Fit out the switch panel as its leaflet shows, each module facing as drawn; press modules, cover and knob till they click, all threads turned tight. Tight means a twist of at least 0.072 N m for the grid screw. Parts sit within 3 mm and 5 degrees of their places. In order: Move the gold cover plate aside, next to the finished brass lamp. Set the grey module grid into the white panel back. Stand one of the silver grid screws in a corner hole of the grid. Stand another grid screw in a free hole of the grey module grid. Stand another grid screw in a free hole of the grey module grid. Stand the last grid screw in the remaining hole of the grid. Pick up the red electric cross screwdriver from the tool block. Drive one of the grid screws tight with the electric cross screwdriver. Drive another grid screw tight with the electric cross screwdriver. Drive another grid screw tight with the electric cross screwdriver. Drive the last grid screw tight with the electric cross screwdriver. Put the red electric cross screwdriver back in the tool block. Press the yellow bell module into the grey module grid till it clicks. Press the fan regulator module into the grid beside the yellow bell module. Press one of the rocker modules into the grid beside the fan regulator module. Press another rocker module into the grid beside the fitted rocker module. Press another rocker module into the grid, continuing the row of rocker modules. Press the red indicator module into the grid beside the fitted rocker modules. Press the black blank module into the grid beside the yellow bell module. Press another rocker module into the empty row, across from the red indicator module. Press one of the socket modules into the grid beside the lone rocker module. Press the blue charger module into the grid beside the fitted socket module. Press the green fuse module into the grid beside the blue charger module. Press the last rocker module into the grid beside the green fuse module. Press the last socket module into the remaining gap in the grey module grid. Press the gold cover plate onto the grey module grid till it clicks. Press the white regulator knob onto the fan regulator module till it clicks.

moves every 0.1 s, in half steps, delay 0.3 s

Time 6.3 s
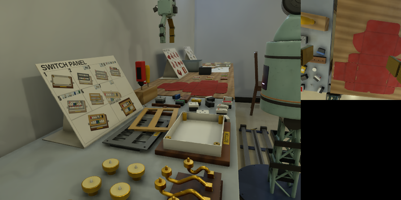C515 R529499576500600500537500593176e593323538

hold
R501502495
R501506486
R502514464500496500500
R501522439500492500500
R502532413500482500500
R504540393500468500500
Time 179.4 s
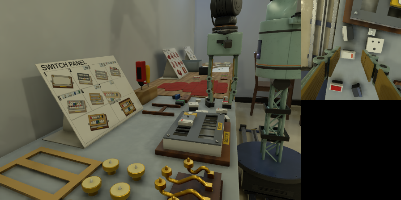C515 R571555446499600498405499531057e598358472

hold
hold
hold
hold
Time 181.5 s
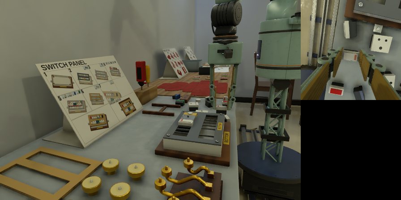C515 R571560447500600500405500530043e596363471

R391478429
R401476419498502504500
R411476408497504506500
R424476399
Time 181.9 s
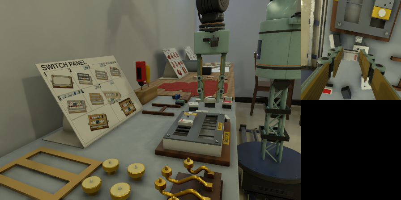C515 R555551438502600501405502532043e594362474

R433476391497502506500
R441478384496502505500
R450486388496504505500
R464514412
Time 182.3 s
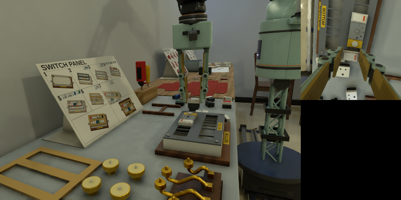C515 R536545419502600502406502535043e591372471

R479542440
R490550471
R497536490495500503500
R499520498
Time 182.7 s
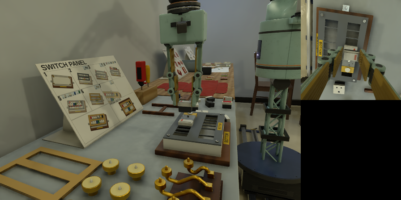C515 R526542397502600502407501537043e591388463

R500512500
hold
hold
hold
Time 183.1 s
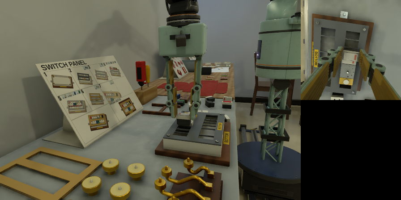C515 R524550394500600500407500537043e591395461

R499512498
R499524498
R501532497
R500528500
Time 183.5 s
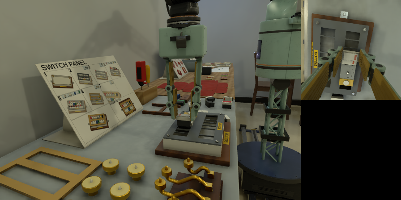C515 R524550394500600500407500537043e591395461

R500526500
R500522500
R501522502
R501530502
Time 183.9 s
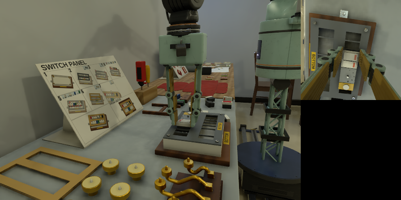C515 R524556393500600500407500537043e590400460

R501536502
R501540502
hold
hold
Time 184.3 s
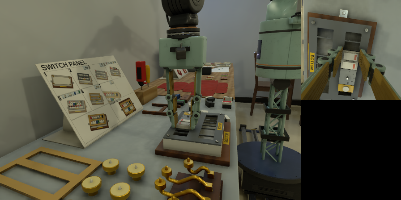C515 R524557393500600500407500537043e590402460

R501522502498500501508
R500506500500500500510
R500502500
hold
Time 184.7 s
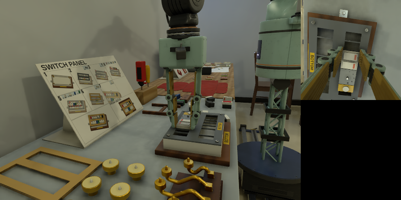C515 R524557393500600500407500537043e590402460

hold
R500496500
R500490500
R501480502
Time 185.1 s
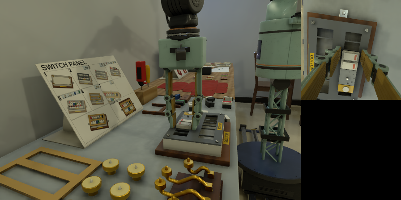C515 R524557393501600500407500537054e590402460

R506462515498502501500
R515450533497508499500
R530456566494524494500
R541476597490542492500
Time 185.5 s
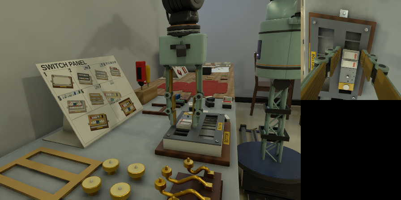C515 R525555394500600500407500537054e590400461

R546492614487556487500
R550496617486566480500
R549504615489568477500
R548506613489568474500
